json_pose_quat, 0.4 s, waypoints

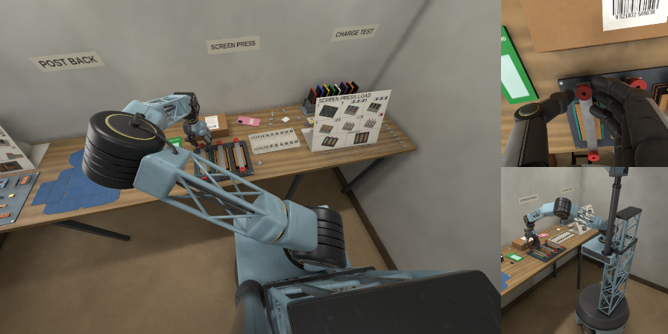R 654 386 66, 1 1 -100, -11 -99 -1, 36, tips 0 -30 175, 30 21 177, 0 30 179, -30 22 177. Base. Camera 8 194 805, 52 -7 -85, -14 -99 0
{"arm": {"position": [0.654, 0.386, 0.066], "rotation": [0.004, -0.999, 0.053, -0.003], "gripper": 0.036, "thumb": [0.000, -0.030, 0.175], "index": [0.030, 0.021, 0.177], "middle": [0.000, 0.030, 0.179], "ring": [-0.030, 0.022, 0.177]}, "base": [0.000, 0.000, 0.000]}

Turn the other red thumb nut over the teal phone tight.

{"arm": {"position": [0.643, 0.379, 0.115], "gripper": 0.040, "thumb": [0.000, -0.033, 0.176], "index": [0.030, 0.031, 0.178], "middle": [0.000, 0.031, 0.178], "ring": [-0.030, 0.031, 0.178]}}
